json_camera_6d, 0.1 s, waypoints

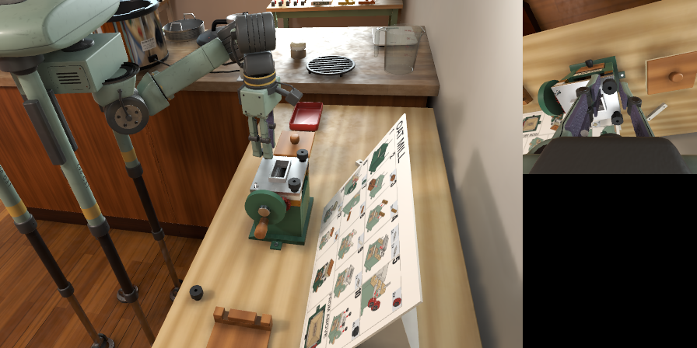R 11 -64 876, 9 79 60, 43 -58 70, 31. Base. Camera 645, -9 -80 -60
{"arm": {"position": [0.011, -0.064, 0.876], "rotation": [-0.900, -0.194, 0.391, 0.427, -0.575, 0.697], "gripper": 0.031}, "base": [0.000, 0.000, 0.000]}

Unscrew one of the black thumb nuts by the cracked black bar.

{"arm": {"position": [0.011, -0.065, 0.876], "rotation": [-0.482, -0.491, 0.725, 0.871, -0.355, 0.338], "gripper": 0.014}, "base": [0.000, 0.000, 0.000]}
